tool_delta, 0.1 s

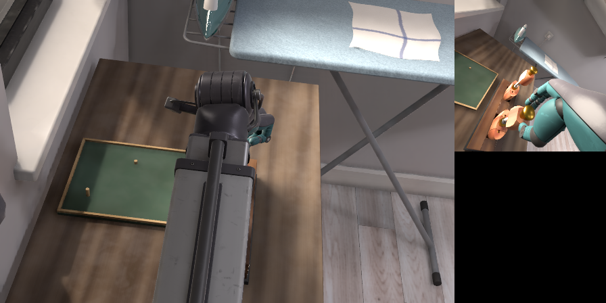R 82 783 814, 4 100 -6, 36 4 93, 36, tips 15 22 121, 24 73 123, 7 73 123, -8 30 72, -18 31 64. Base. Camera 1053, 6 69 72, 100 -9 0

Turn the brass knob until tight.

R498500500495504461501t499501500i500500500m500500500r499501502l500501505 B500500500
